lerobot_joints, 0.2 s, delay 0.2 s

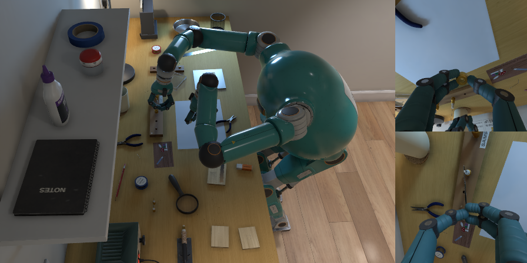R joints 123 42 -63 86 -98 97 57, 594 -14 106, 21 4 -98, -95 -22 -21, 0, tips 0 4 134, 12 15 135, -12 14 135. L joints 112 52 -55 125 -101 99 152, 460 35 84, 28 -13 -95, 53 85 4, 13, tips 0 19 144, 12 -11 146, -12 -11 147. Torso joints 278. Base. Camera 541 1232 1294, -6 -68 -73, -100 8 1
{"right_j1.pos": 122.6, "right_j2.pos": 42.1, "right_j3.pos": -63.3, "right_j4.pos": 85.7, "right_j5.pos": -98.0, "right_j6.pos": 96.7, "right_j7.pos": 56.8, "right_grip.pos": 0, "right_thumb_x.pos": 0.0, "right_thumb_y.pos": 4.2, "right_thumb_z.pos": 133.7, "right_index_x.pos": 11.5, "right_index_y.pos": 14.5, "right_index_z.pos": 134.6, "right_middle_x.pos": -11.5, "right_middle_y.pos": 13.8, "right_middle_z.pos": 134.6, "left_j1.pos": 111.6, "left_j2.pos": 51.6, "left_j3.pos": -55.0, "left_j4.pos": 124.8, "left_j5.pos": -100.9, "left_j6.pos": 98.6, "left_j7.pos": 152.4, "left_grip.pos": 10, "left_thumb_x.pos": 0.0, "left_thumb_y.pos": 19.1, "left_thumb_z.pos": 144.2, "left_index_x.pos": 11.5, "left_index_y.pos": -10.7, "left_index_z.pos": 146.2, "left_middle_x.pos": -11.5, "left_middle_y.pos": -10.9, "left_middle_z.pos": 147.1, "t1.pos": 277.6, "forward.pos": 0.0, "left.pos": 0.0, "turn_left.pos": 0.0}

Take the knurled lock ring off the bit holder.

{"right_j1.pos": 122.4, "right_j2.pos": 42.1, "right_j3.pos": -63.4, "right_j4.pos": 85.8, "right_j5.pos": -98.1, "right_j6.pos": 96.6, "right_j7.pos": 56.8, "right_grip.pos": 0, "right_thumb_x.pos": 0.0, "right_thumb_y.pos": 20.8, "right_thumb_z.pos": 119.7, "right_index_x.pos": 11.5, "right_index_y.pos": -0.9, "right_index_z.pos": 125.8, "right_middle_x.pos": -11.5, "right_middle_y.pos": -1.2, "right_middle_z.pos": 125.5, "left_j1.pos": 111.7, "left_j2.pos": 51.6, "left_j3.pos": -55.0, "left_j4.pos": 124.8, "left_j5.pos": -100.9, "left_j6.pos": 98.6, "left_j7.pos": 152.4, "left_grip.pos": 0, "left_thumb_x.pos": 0.0, "left_thumb_y.pos": 13.8, "left_thumb_z.pos": 142.3, "left_index_x.pos": 11.5, "left_index_y.pos": -6.7, "left_index_z.pos": 145.2, "left_middle_x.pos": -11.5, "left_middle_y.pos": -5.5, "left_middle_z.pos": 145.3, "t1.pos": 277.6, "forward.pos": 0.0, "left.pos": 0.0, "turn_left.pos": 0.0}
